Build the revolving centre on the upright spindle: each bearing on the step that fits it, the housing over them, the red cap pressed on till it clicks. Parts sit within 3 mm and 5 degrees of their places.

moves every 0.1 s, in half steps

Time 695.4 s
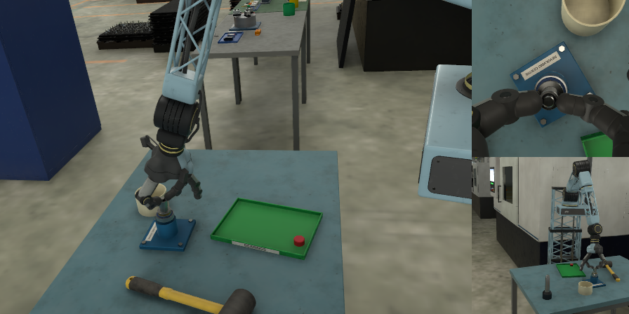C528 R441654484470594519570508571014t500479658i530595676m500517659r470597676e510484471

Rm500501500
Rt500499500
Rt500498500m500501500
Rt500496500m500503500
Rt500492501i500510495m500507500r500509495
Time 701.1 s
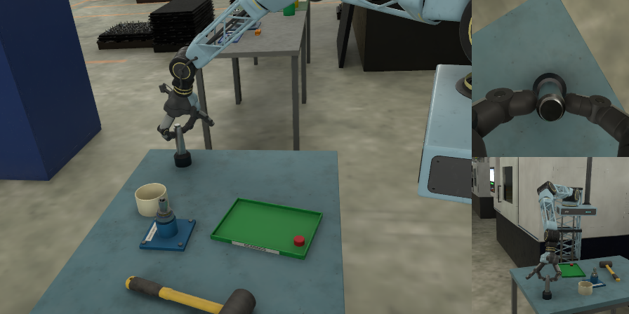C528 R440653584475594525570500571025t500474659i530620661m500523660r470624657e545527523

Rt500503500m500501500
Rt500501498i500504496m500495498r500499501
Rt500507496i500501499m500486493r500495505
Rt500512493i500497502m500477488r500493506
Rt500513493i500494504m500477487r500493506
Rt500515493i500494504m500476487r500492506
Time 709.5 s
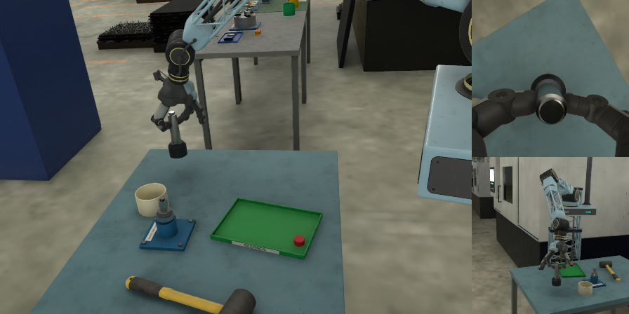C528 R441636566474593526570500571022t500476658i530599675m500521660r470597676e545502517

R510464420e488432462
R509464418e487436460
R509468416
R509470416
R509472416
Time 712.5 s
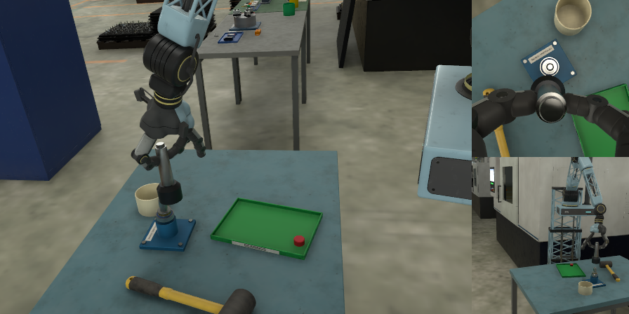C528 R448619478474593526570500571021t500476658i530599675m500521660r470597676e527457463

R483498521503500503500
R483500519503500503500
R483502519503500505500
R486508517503500505500
R489514512503500503500
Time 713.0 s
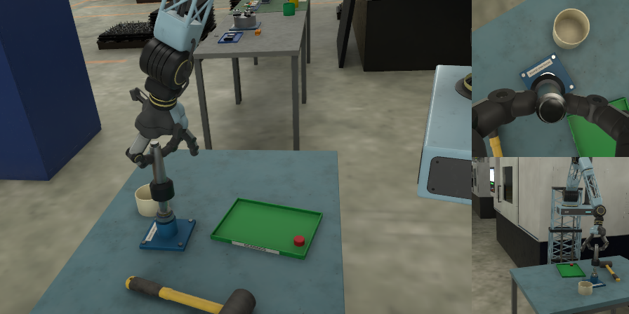C528 R443621483472592528570500571021t500476658i530599675m500521660r470597676e524460463

R495520505
R500526502
R502528500
R500526500
R500524498
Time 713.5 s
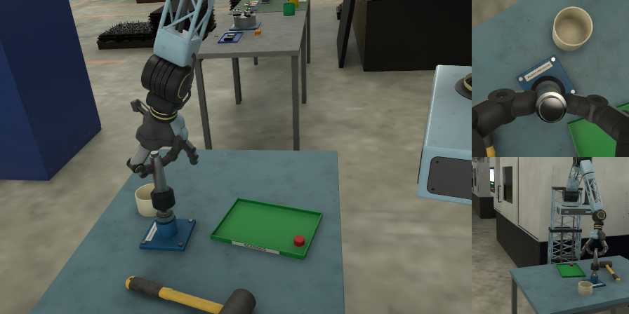C528 R442629484471591529570499571021t500476658i530599675m500521660r470597676e519466463

R502522498
R502518498
R502518500
R502522500
R502530500
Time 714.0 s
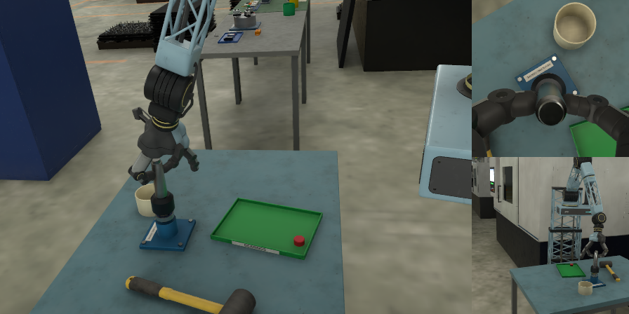C528 R442633484471591530570499571022t500476657i530599675m500521659r470597676e516469463

R500534502
R500534500
R502534500
R502536500
R500536500
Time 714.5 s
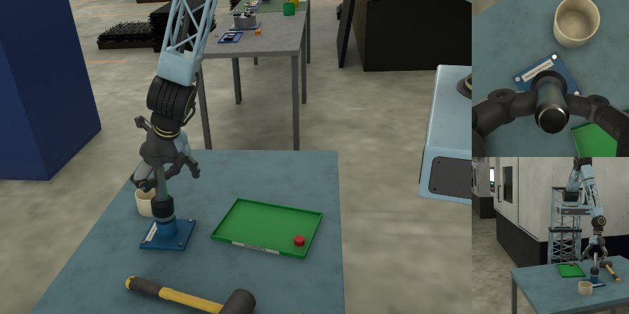C528 R442639484471591530570499571022t500476657i530599675m500522659r470597676e514473465

R500534500
R502528500
R502520500
R502510500
R500506500
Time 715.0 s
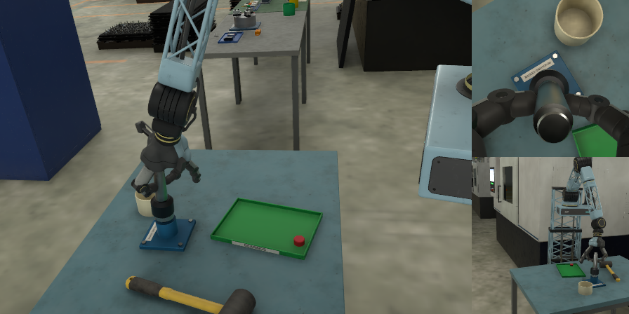C528 R442642484471591530570499571023t500476657i530599675m500522659r470597676e513475466

hold
R502506500
hold
hold
R500502502497500495500
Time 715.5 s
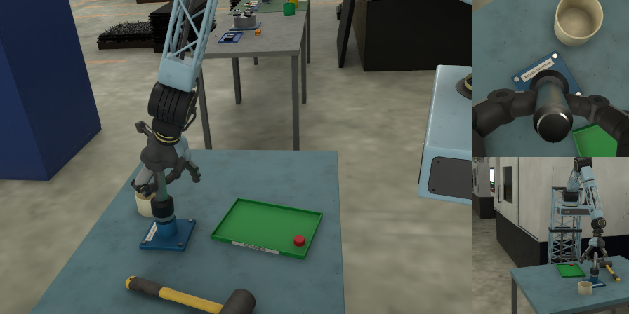C528 R442642484471591530570499571023t500476657i530599675m500522659r470597676e513475466

R497498503494500490500
R495498505492500490500
R494498507491500488500
R494500507491500488500
R495500505492500490500
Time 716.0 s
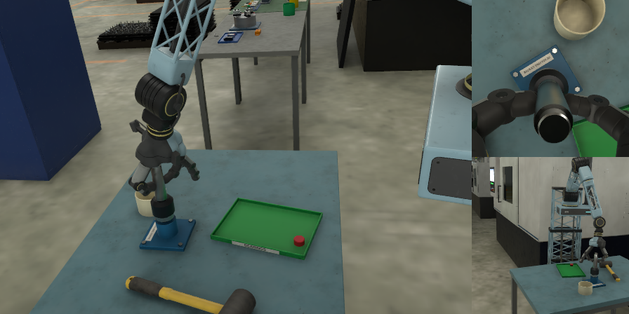C528 R441641485480595523570498571022t500476657i530599675m500522659r470597676e515477471

R498504502495500495500e505516524
R500506500e497510505
hold
hold
hold
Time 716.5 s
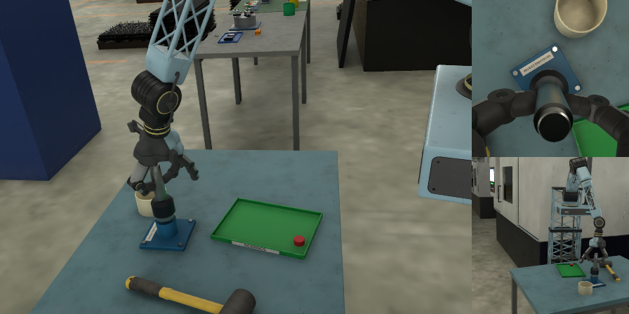C528 R441642485482596521570498571023t500476657i530599675m500522659r470597676e516478474

R502510498
R502516498
R502522498
R502526500
R502528500
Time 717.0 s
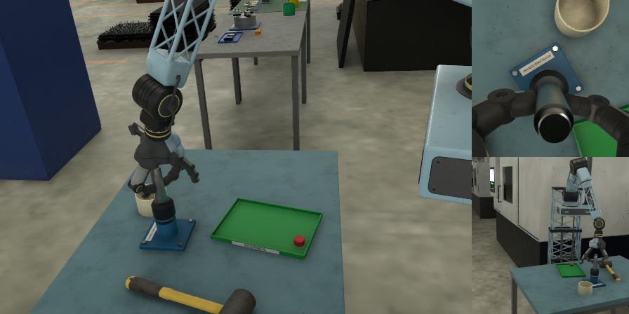C528 R441644485481596521570498571023t500476657i530599675m500522659r470597676e515480473

R502528498
R502528498
R502526498
hold
hold
R502512500
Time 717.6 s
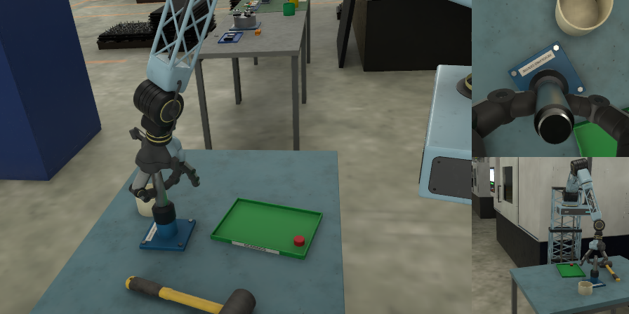C528 R441646485481596521570498571023t500476657i530599675m500522659r470597676e513482473

R502508500
hold
hold
R502506500t500507497m500487495
R502502500t500500499m500499500
Rt500499500m500500501
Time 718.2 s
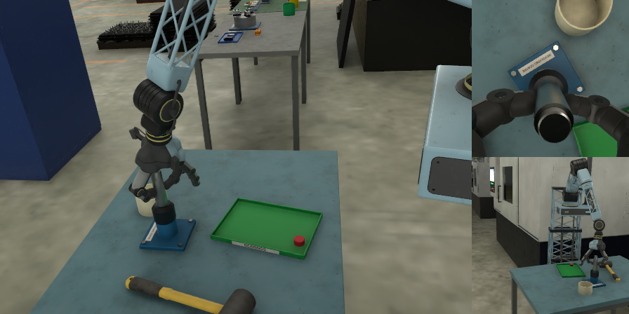C528 R441646485482596521570498571025t500475657i530599675m500523659r470597676e513481473

R502502500m500501500
Rt500499500
R502500498m500500499
R510498490t500495500i500502499m500504499r500502499
R523494479t500492501i500513492m500507500r500514492
R541490466t500494501i500519488r500517490
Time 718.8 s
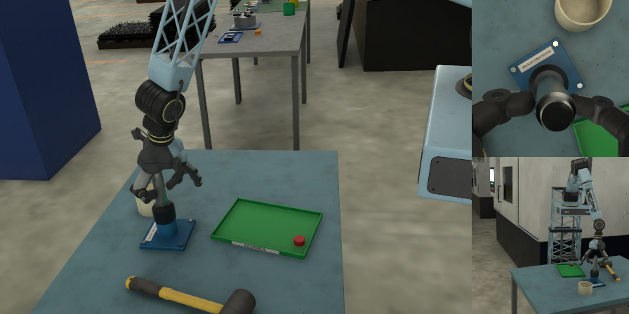C528 R443646483482596521570498571034t500470657i530603673m500527659r470601674e513480471

R555490457t500497501i500518488m500503501r500516490
R569496460i500511491r500514490e495462439
R577504466i500507494r500511491e492466437
R580510475e499478467
R571512484i500503497r500504496e516492520
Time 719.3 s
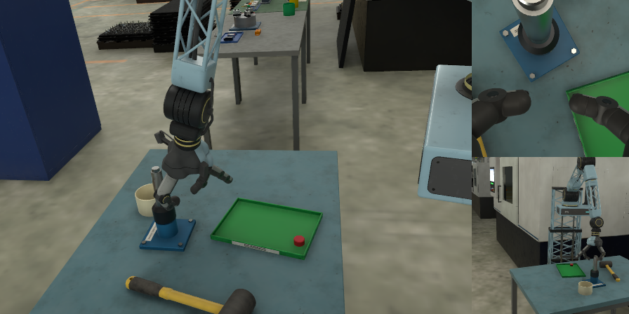C528 R460646473481596521570498571040t500467658i530620661m500530660r470622659e512471458

R568516491i500505496e525504553
R571516494
R584522493500500502500r500501499
R596526491i500504496
R603530497
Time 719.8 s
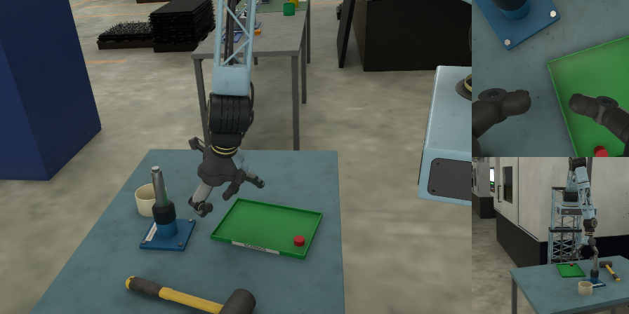C528 R481651471481596522570498571040t500467658i530622659m500530660r470624657e520474476

R603530497500500502500i500503497
R604532493i500505496
R604532493500500502500
R602534495i500502498
R600536492500500502500
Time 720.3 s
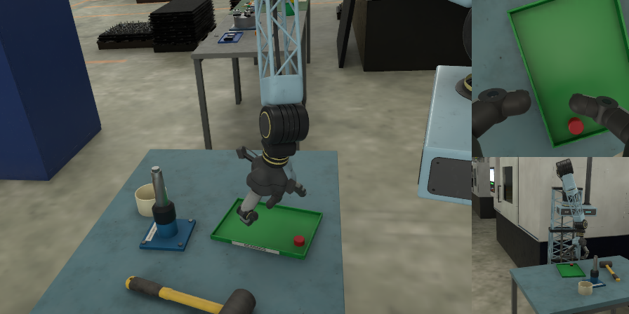C528 R507659470479595522570499571040t500467658i530625657m500530660r470625657e530485497

R595538489
R585536489
R562530490
R539522492
R517512496
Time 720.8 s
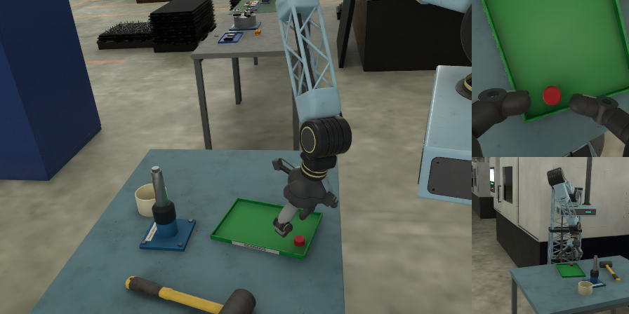C528 R526667467479595522570500571040t500467658i530625657m500530660r470625657e535501509

R506504499
hold
hold
R500508500t500503500m500498500
R502520500t500502499m500498499
R502530498t500507498i500496504m500490497r500496504
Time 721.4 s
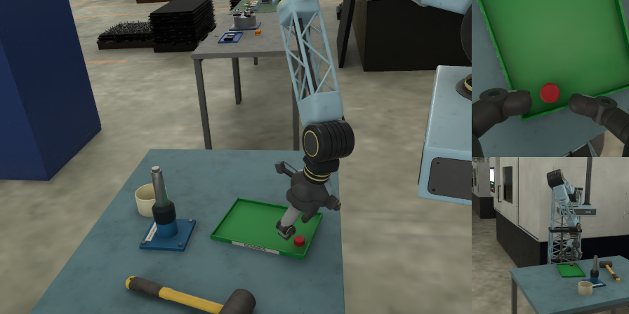C528 R527669467479595522570499571037t500469658i530625657m500529660r470625657e535504510

R502534498t500502500i500500499m500498500r500501500
R502534498t500503499i500499501m500496499r500499501
R500530500t500507498i500495504m500489496r500497503
R500524500t500498501i500502499m500501501r500501499
R500518500t500498501
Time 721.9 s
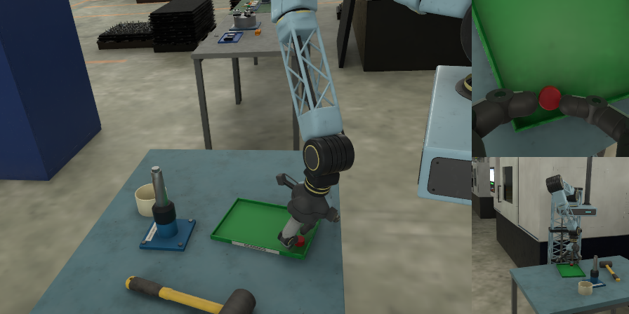C528 R527677467479595522570499571021t500474656i530621660m500519657r470621660e533513512

R500512500
Rt500499501
hold
hold
Rt500505500m500497500
Rt500506500m500496501
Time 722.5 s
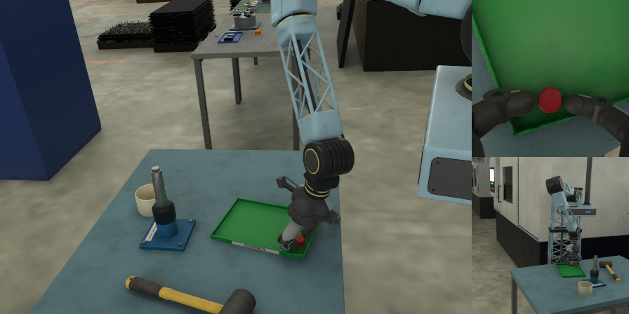C528 R527679467479595522570499571029t500472658i530624657m500525660r470625657e533515513

Rt500506500m500496501
Rm500495500
Rt500503500m500495500
Rt500500498i500499501m500495497r500499501
Rt500501498i500497503r500497503
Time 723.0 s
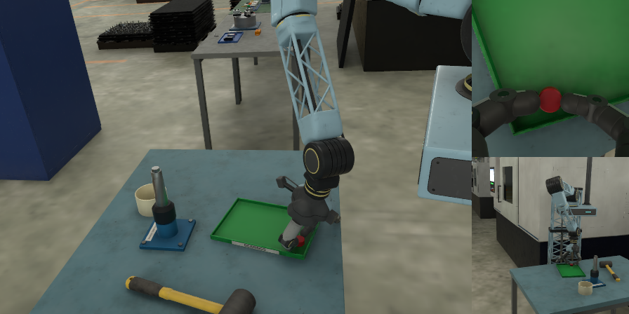C528 R527679467479595522570499571020t500477658i530625657m500520661r470625657e533515513

Rt500503498i500496503m500494497r500496503
R500500500m500495499
Ri500497502r500497502
R500498500t500505498i500495504m500494498r500495504
R500494500i500494505m500493497r500494505
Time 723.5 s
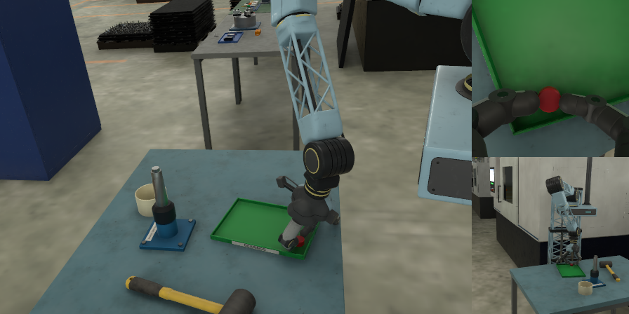C528 R527678467479595522570499571019t500477658i530619662m500519660r470619662e533515513

R500486500t500506497i500494504m500491496r500494504
R500476500i500495504r500495504
R496462501t500507497i500493504m500490496r500493505
R489448502i500492505m500489495r500492505
R472436504t500508497i500492505m500488495r500492505
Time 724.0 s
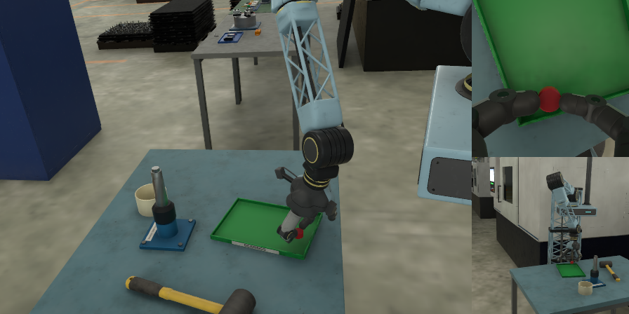C528 R526671467479595522570499571019t500477658i530608669m500520660r470609669e534506511

R451426507500498500500t500508496i500492505r500493504
R432422509500496500500t500509496i500492505m500487494r500493504
R420424510498494500500i500494503r500494503
R415430513498494500500t500508496i500496502m500488494r500495502
R412432515500494500500m500486493r500496502
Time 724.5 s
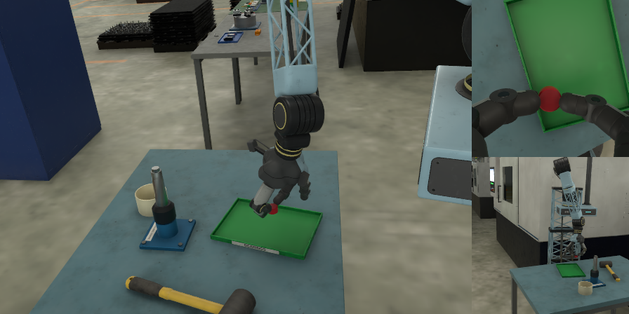C528 R509652470478595520568500573019t500477658i530598675m500520661r470598675e534478495

R411436514500494500500i500497501m500488494r500496502
R411438514500494500500r500497501
R410438516500494500500
R410438516e486440407
R413442513500496500500e491454422
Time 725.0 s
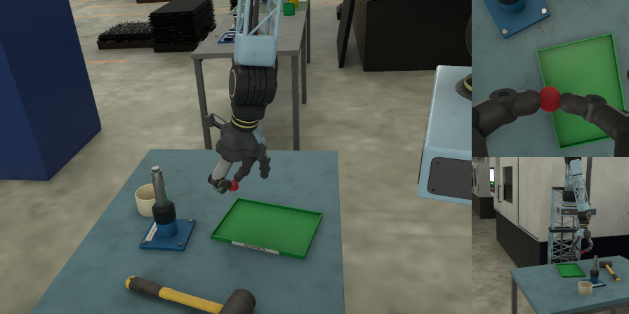C528 R486635474477595519564500577019t500477658i530595676m500520661r470594676e532459472

R421450513502494500500m500486493e495468441
R429458513i500499500m500488494e490478444
R436466512500496500500e482484443
R439474509e489494469
R442478509502498500500i500501500e504504511
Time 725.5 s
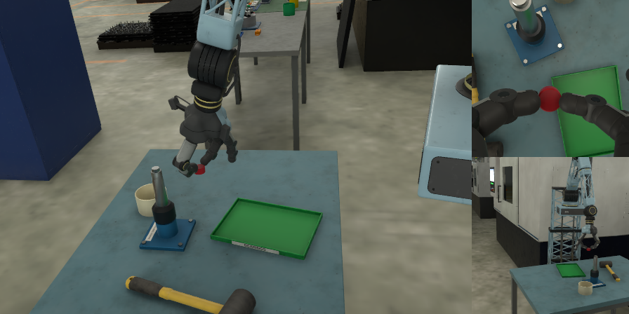C528 R468625476476595518561500579019t500477658i530594676m500520661r470594676e529453458

R442480511502498500500
R429482515500496500500
R417486512
R428494510
R451498509m500486493
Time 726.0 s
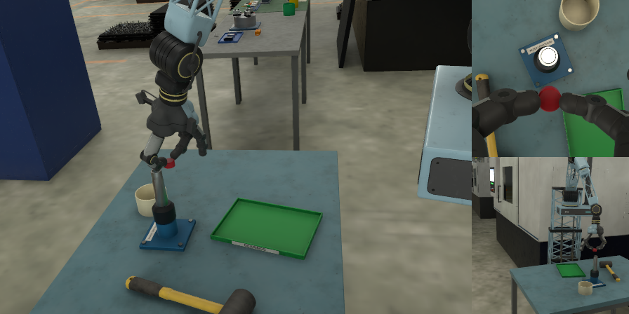C528 R451621479476595518560499580019t500477658i530595676m500520661r470594676e530459469

R477500503
Rm500488494
hold
hold
R487500513
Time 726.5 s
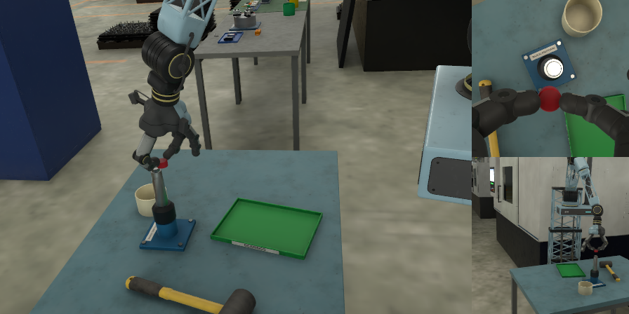C528 R447621480476595518560500580019t500477658i530595676m500520661r470594676e529460471

R473500527498500498500
R468508532
R473516529498500498500
R484518515m500486493
R495516503m500488494
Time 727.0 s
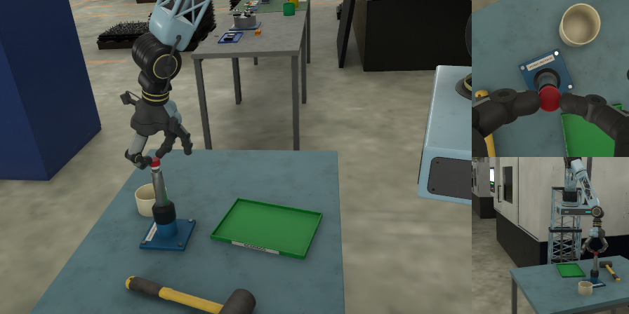C528 R440624486478596517560499580019t500477658i530595676m500520661r470594676e528467478

R500516500500500500500
R500516498
R500518498
R502518498
R504520499
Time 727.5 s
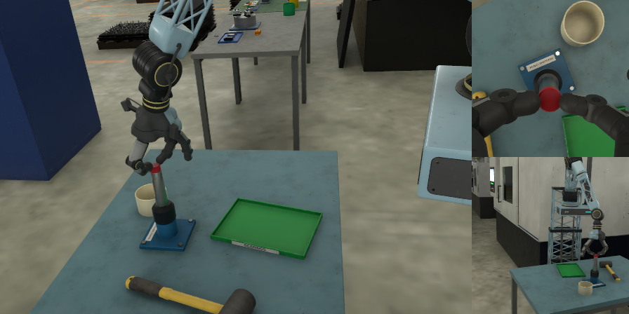C528 R440628485478596517560499580019t500477658i530595676m500520660r470594676e526469478

R504526499t500509496m500485493
R504534499t500510495m500482491
R504538499t500512495m500480491
Rt500513495m500477490
Rt500514495m500475489
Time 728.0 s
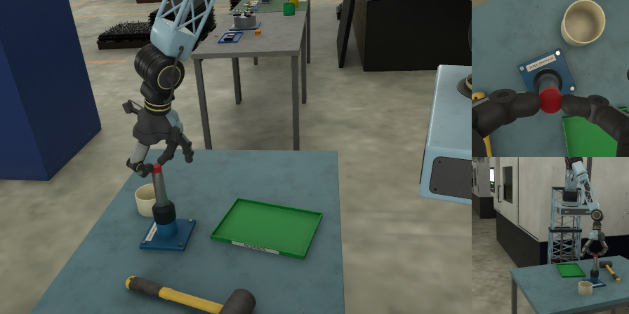C528 R441629485477596518560500580021t500477656i530595676m500521658r470594676e525470478

R502528500t500515494m500474488
R502524500
hold
hold
R502512500t500512496i500499500m500478492r500499500
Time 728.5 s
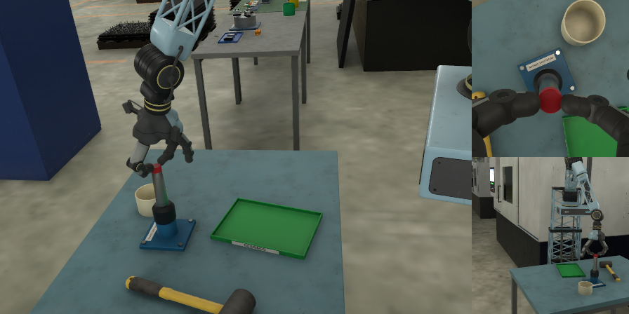C528 R441629485477596517560500580020t500477656i530595676m500521658r470594676e525470478

R502502500t500509498m500483495
R502498502t500507498m500487496
R502496502t500506498m500489496
R500494502t500505498m500491497r500501500e499494494
R500492500m500493497
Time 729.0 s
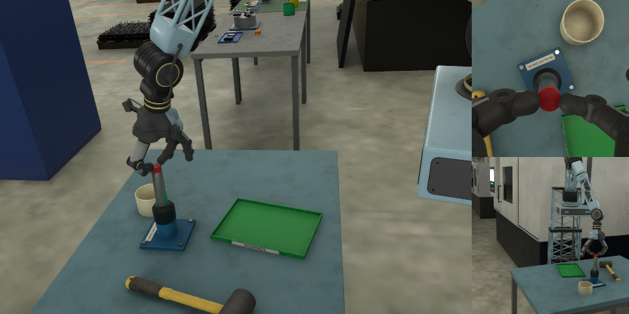C528 R441628486478596517560499580019t500477658i530594676m500519660r470594676e526469478

R500492500t500504498i500501500m500494497r500502500
Ri500504499m500495497r500503499
Rt500503498i500506498r500505498
Ri500506497m500495498r500506497
Rt500502499m500497498r500504498
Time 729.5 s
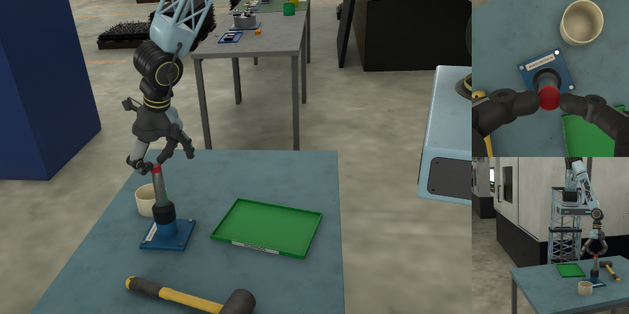C528 R441627486478596517560499580019t500477658i530600674m500519661r470600674e526469477

Rt500501500i500499500m500499500r500499500
Rt500499500i500496502m500501500r500496502
hold
Rt500498500m500502500
Rt500496500i500511494m500504500r500511494
Rt500494500i500517490m500507500r500518489
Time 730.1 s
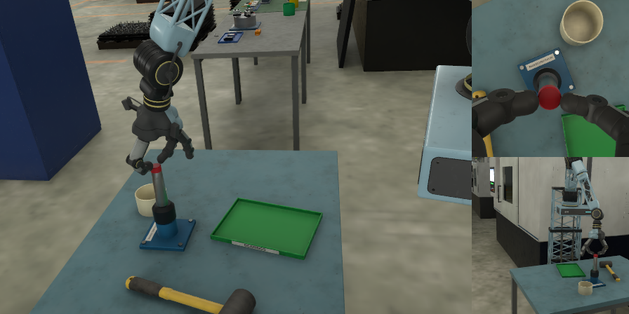C528 R441627486478596517560499580023t500475658i530599674m500521661r470599674e526469477

Rt500494500i500516490m500508500r500519488
Ri500516489r500515490
Ri500512491r500511492
Ri500508493m500501499r500506495
Rr500503497
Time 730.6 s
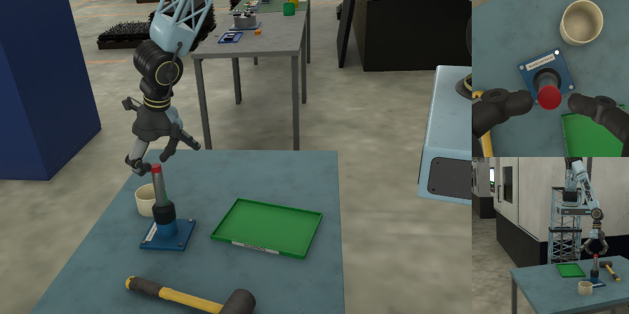C528 R441627486478596517560499580036t500469658i530622659m500529661r470623659e526469477

R500496500i500503497
R500482500r500504496
R502464498
R507440495i500505496
R517424488502500502500
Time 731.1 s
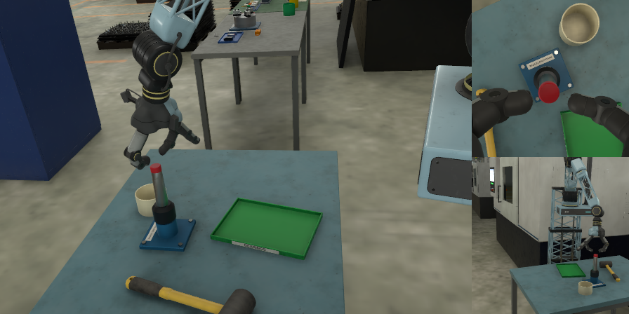C528 R441620485478596517560499580037t500469658i530623659m500529660r470622660e530464477

R537424474503500505500i500502498
R555434457503500507500
R565450451503500505500
R564462453503500503500e536436434
R551474465e527454447
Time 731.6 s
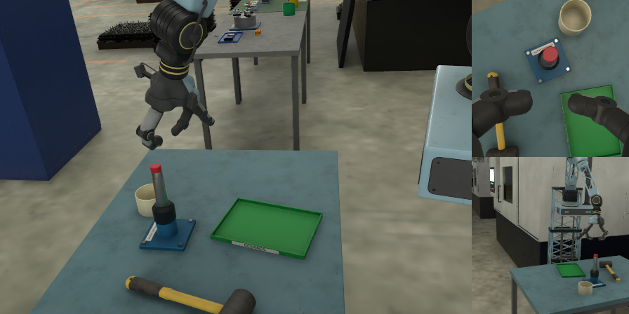C528 R455604476473594520560500580037t500469658i530625657m500529660r470622660e541446464

R533482473500500500500e520470468
R517492488500500500500e510488490
Re504496499
hold
hold
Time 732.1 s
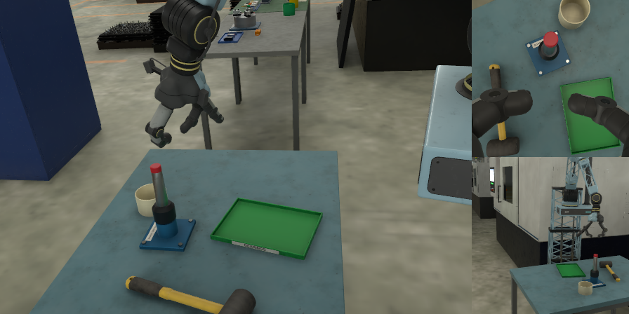C528 R459602472472594521560500580037t500469658i530625657m500529660r470622660e544442459

hold
hold
hold
hold
hold
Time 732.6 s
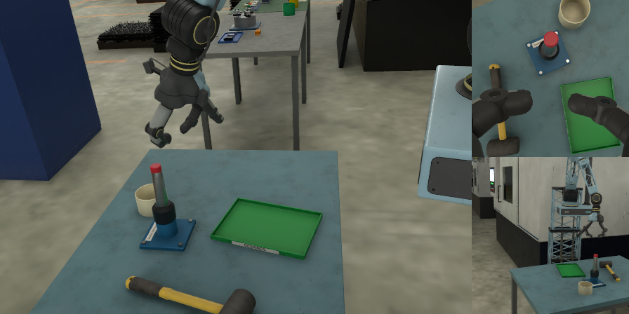C528 R459602472473594521560500580037t500469658i530625657m500529660r470622660e544442459

hold
hold
